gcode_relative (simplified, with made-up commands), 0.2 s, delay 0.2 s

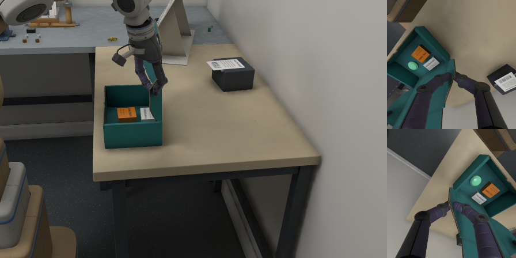R 525 -143 184, 19 14 -97, -60 80 0, 0, tips 0 -5 145, 0 9 146. L 523 141 186, 19 -13 -97, 60 80 1, 0, tips 0 8 145, 0 -6 146. Base. Camera 446 -1065 636, 16 84 -52, 99 -16 5

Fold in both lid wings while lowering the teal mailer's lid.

T1 G91 G1 X-6.8 Y14.6 Z0.4 A2.3 B2.2 C-13.7 S0.0
T2 G91 G1 X-6.3 Y-14.1 Z0.5 A-2.2 B2.3 C13.7 S0.0
